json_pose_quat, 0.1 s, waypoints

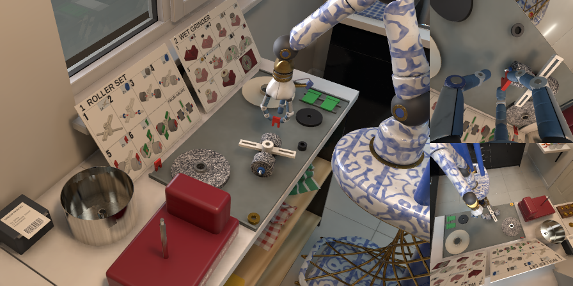R 434 55 985, -1 1 -100, -17 99 1, 32, tips 0 -30 147, 19 10 147, -19 10 147. Base. Camera -33 1182 1961, 39 -63 -67, -84 -54 1
{"arm": {"position": [0.434, 0.055, 0.985], "rotation": [0.004, 0.085, -0.996, -0.007], "gripper": 0.032, "thumb": [0.000, -0.030, 0.147], "index": [0.019, 0.010, 0.147], "middle": [-0.019, 0.010, 0.147]}, "base": [0.000, 0.000, 0.000]}

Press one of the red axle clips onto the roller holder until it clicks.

{"arm": {"position": [0.438, 0.062, 0.976], "rotation": [0.004, 0.118, -0.993, -0.006], "gripper": 0.017, "index": [0.011, 0.008, 0.144], "middle": [-0.013, 0.009, 0.145]}}
